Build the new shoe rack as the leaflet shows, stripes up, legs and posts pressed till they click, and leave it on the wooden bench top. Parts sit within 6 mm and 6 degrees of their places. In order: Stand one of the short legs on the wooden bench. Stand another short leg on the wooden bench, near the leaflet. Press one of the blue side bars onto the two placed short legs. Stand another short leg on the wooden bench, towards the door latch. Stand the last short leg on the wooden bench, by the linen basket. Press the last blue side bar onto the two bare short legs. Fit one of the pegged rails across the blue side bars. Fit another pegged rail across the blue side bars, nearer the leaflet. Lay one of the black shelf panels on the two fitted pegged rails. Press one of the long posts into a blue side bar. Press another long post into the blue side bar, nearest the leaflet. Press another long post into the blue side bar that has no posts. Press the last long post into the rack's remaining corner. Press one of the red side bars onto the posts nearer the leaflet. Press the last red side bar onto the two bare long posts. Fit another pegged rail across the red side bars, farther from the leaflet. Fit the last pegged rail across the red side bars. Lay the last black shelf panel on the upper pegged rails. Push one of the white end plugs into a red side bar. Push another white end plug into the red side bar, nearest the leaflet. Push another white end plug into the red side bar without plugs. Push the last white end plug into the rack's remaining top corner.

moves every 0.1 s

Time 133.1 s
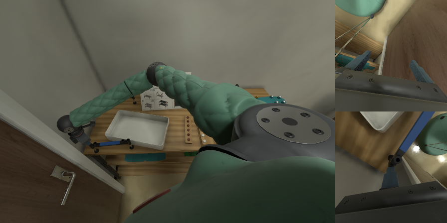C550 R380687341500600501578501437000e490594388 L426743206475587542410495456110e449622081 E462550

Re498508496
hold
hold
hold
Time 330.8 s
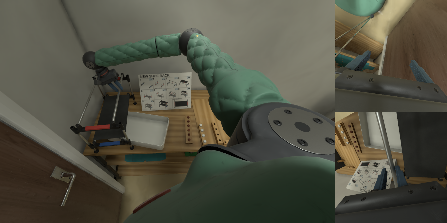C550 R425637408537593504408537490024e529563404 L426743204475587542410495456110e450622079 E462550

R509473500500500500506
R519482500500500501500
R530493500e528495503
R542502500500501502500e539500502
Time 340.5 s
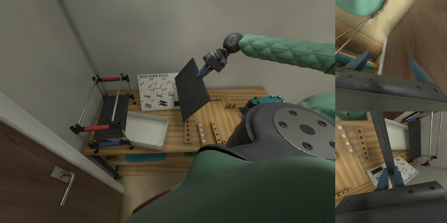C550 R542610405440580495420440494015e668553326 L424743205474587542410495456110e447623080 E462550

R443493497499500511500e485502531
R445494497499500510500e483503531
R444494497500499510500
R444493497500499511500
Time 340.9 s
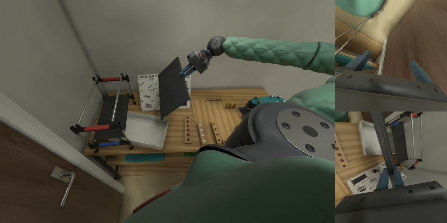C550 R517607404428569494431428494015e661554340 L425743205475587542410495456110e447623080 E462550

R446494496499500510500
R444494496499500510500
R445495496499500510500
R445495497500500511500
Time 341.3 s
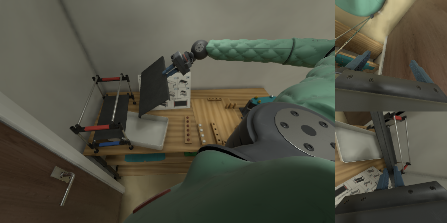C550 R493605402419558492442419495015e650554356 L425743205475587542410495456110e447623080 E462550

R444494496500500511500
R445494496499499510500
R444495496499499510500
R446496496500500510500e462502534
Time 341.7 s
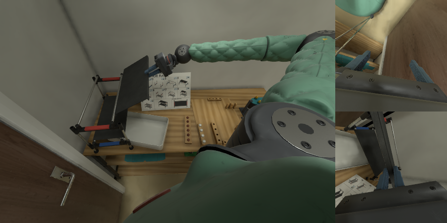C550 R469604401411545490455411496015e635555372 L425743205475587542410495456110e447623080 E462550

R446495496500500510500
R445495496499500510500
R446499496499500510500
R448502496500500509500
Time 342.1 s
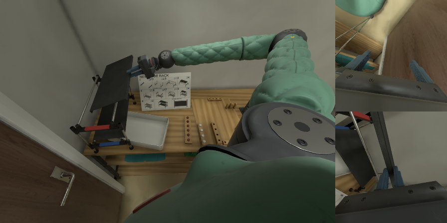C550 R445603400406531489469405497015e618559385 L425743205475587542410495456110e448622080 E462550

R455509496500500508500e462531519
R461514496499500508500
R468520497499500507500
R476529498500500505500
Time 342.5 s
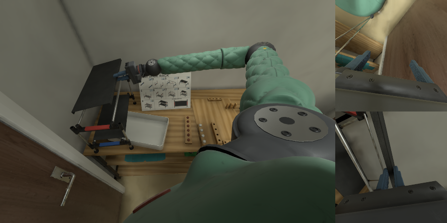C550 R427609399403520489480402498015e604575391 L426743205475587542410495456110e449622080 E462550

R483531498500500503500
R490527498
R497518498
hold
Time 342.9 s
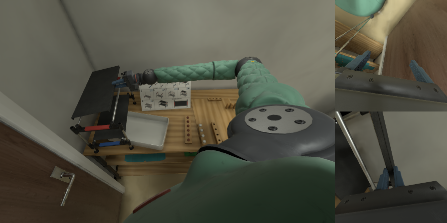C550 R422621399402518489482402498015e599589389 L426743205475587542410495456110e449622079 E462550

R500500498500500501500
hold
hold
hold
hold
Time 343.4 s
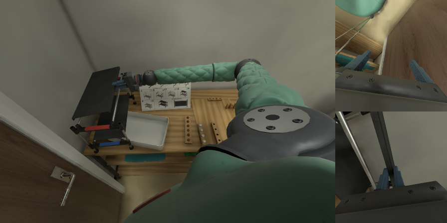C550 R422622399402517489483402498015e599591389 L426743205475587542410495456110e449622080 E462550

hold
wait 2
R501497497
R501497496
hold
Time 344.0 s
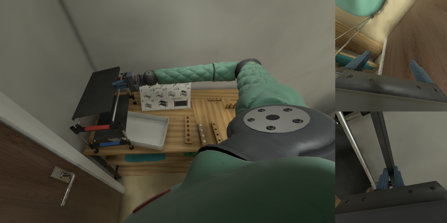C550 R423621398402517489483402498015e599590389 L426743205475587542410495456110e448622080 E462550

hold
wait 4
R500507499501501501500e499519494
R500516499501501502500e499532489
R500517499e498531489
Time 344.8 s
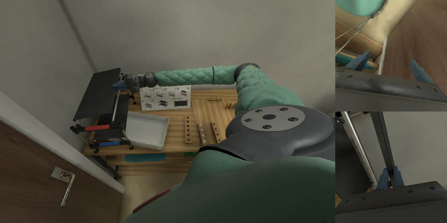C550 R423625398402516489484401498015e600596387 L426743205475587542410495456110e449622080 E462550

R499514499e498527490
R500511499500500501500e499524490
R502507499500500502500e500519491
hold
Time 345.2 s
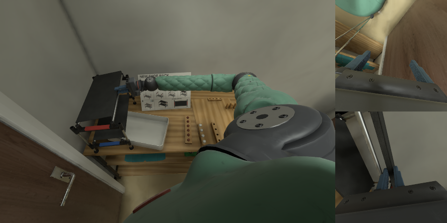C550 R423631399402515489485401498015e600606383 L426743205475587542410495456110e448622079 E462550

hold
hold
hold
R499497499500500500510
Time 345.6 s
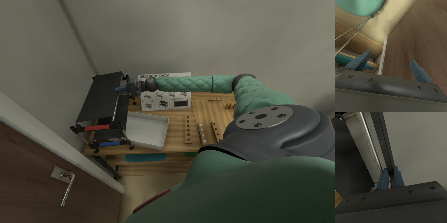C550 R423631399402514489486401498015e600606382 L426743205475587542410495456110e448622080 E462550

R500495499500500500509
R504495499
R508497499
R507500498
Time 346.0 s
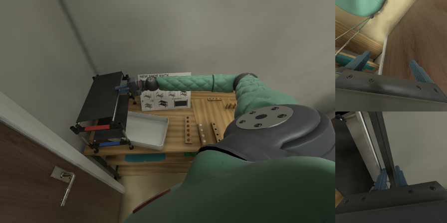C550 R425630399402515489486401498024e601605382 L426743205475587542410495456110e449622080 E462550

R503502498
R500506499
R499510499
R499511498
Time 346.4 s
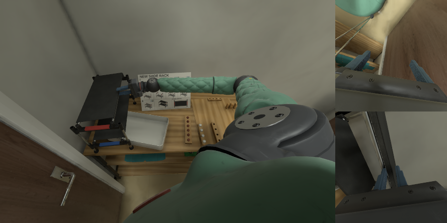C550 R425633399402514489486401498024e602608381 L425743205475587542410495456110e448622080 E462550

R500510498
R502507499
R503505499
hold
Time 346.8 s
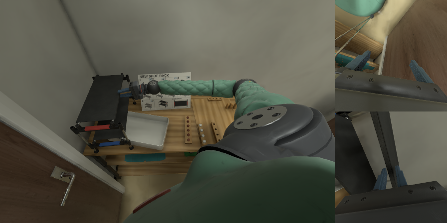C550 R426637399402514489486401498024e602612379 L426743205475587542410495456110e448622080 E462550

hold
hold
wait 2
R508498499
R516496500
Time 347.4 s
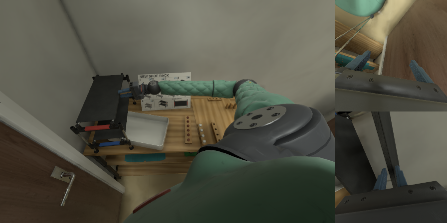C550 R427637399402514489486401498024e603612378 L426743205475587542410495456110e449622080 E462550

R515487500e512497495
R510477499
R510474497501499499500
R513476496502498497509
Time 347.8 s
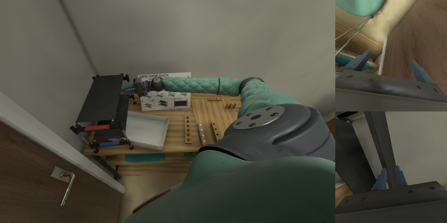C550 R433630399402515489485401498024e608606378 L425743205475587542410495456110e448622080 E462550

R521490491503497495500
R530506487505495492500
R539517483507493490500
R545523481509491488500
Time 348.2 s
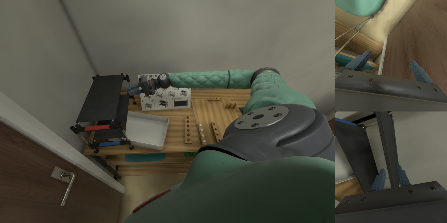C550 R446631395405527484475404489033e619593377 L426743205475587542410495456110e448622080 E462550

R547527479509491487500e525467493
R547526481509491486500
R548527480509491486500
R547527481509491487500
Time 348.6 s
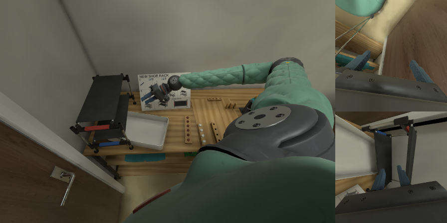C550 R466643387415548477459413472033e630580373 L425743205475587542410495456110e448622080 E462550

R549527481509491486500
R548525481509491486500
R548526481509491486500
R549526482509491487500
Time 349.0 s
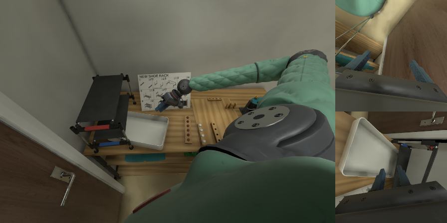C550 R488656379430567475447428454033e639569367 L425743205475587542410495456110e447622080 E462550

R548525482509491487500
R549525482509491486500
R548525482509491486500
R549525482509491486500
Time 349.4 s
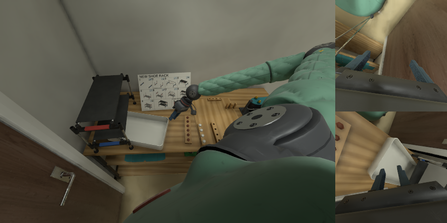C550 R510668372449583477442447438033e645561362 L425743205475587542410495456110e447623080 E462550

R550525482509491486500
R551525482509491486500
R549524483509492487500
R549524483509492487500
